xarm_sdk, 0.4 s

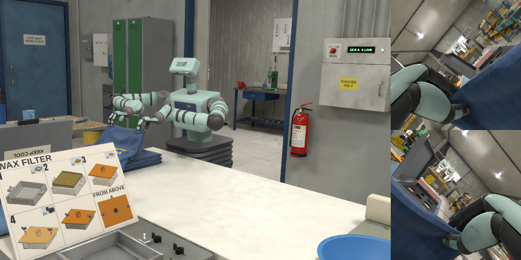R 602 -106 992, 58 1 -82, 82 1 58, 4, tips 13 31 104, 18 48 105, 3 49 104. L 603 128 991, 58 1 -81, -81 -1 -58, 4, tips 14 -32 104, 17 -48 105, 4 -48 105. Base. Camera 1838 1620 1386, -73 -66 -19, -67 74 3
right.set_servo_cartesian([602.2, -105.9, 992.0, 144.6, -0.2, 90.5])
right.set_gripper_position(42)
right.move_thumb(13.1, 31.4, 104.3)
right.move_index(18.5, 47.6, 105.2)
right.move_middle(3.2, 48.5, 104.4)
left.set_servo_cartesian([603.1, 127.6, 991.0, -144.5, 0.1, -89.3])
left.set_gripper_position(41)
left.move_thumb(13.9, -31.5, 104.3)
left.move_index(16.8, -48.0, 105.3)
left.move_middle(3.8, -48.0, 104.9)
base.move(0.0, 0.0, 0.0)

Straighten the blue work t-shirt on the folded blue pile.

right.set_servo_cartesian([570.6, -106.1, 962.4, 148.8, -0.1, 90.6])
right.set_gripper_position(0)
right.move_thumb(14.8, 49.1, 97.0)
right.move_index(17.0, 35.2, 100.0)
right.move_middle(3.6, 44.1, 102.5)
left.set_servo_cartesian([572.0, 126.8, 961.6, -148.6, -0.2, -89.3])
left.set_gripper_position(0)
left.move_thumb(14.6, -48.9, 96.8)
left.move_index(16.6, -35.2, 100.1)
left.move_middle(4.0, -42.7, 102.4)
base.move(0.3, 0.0, 0.0)
